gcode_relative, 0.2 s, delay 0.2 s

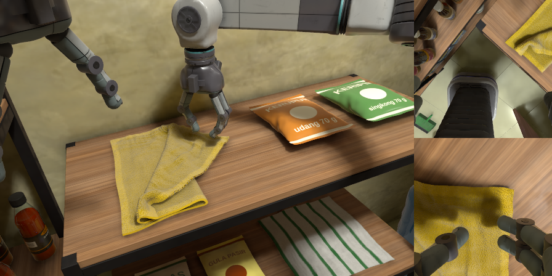R 618 -424 904, 2 2 -100, -99 -13 -2, 30, tips 0 -24 146, 12 23 147, -12 23 146. L 558 -75 1103, 0 0 -100, 0 -100 0, 126, tips 0 75 145, 12 -74 147, -12 -74 147. Camera 270 80 1244, 48 -71 -51, -85 -52 -9

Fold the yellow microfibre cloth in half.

T1 G91 G1 X-0.9 Y-0.3 Z0.4 A-0.3 B-0.1 C0.1 S29.9
T2 G91 G1 X0.1 Y0.7 Z-0.1
